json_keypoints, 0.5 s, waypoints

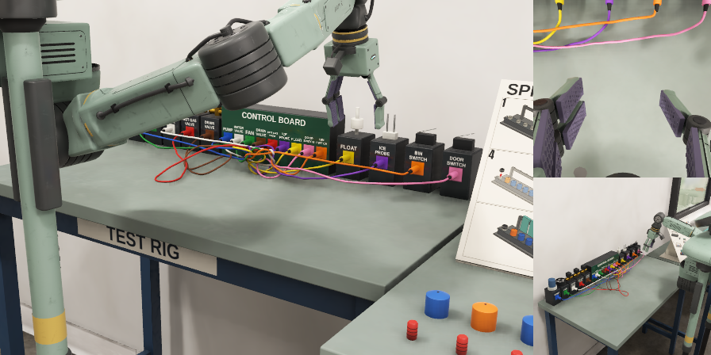R 699 -243 171, 25 2 -97, 13 -99 1, 78. Base. Camera -339 -953 394, 72 65 -26, 67 -74 1
{"arm": {"points": [669.2, -245.2, 287.4, 692.4, -194.2, 170.6, 705.3, -290.9, 171.7]}, "base": [0.0, 0.0, 0.000]}

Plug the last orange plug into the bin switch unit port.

{"arm": {"points": [549.1, -213.3, 301.1, 583.5, -138.3, 189.3, 602.4, -277.0, 189.8]}, "base": [0.1, 0.0, 0.000]}
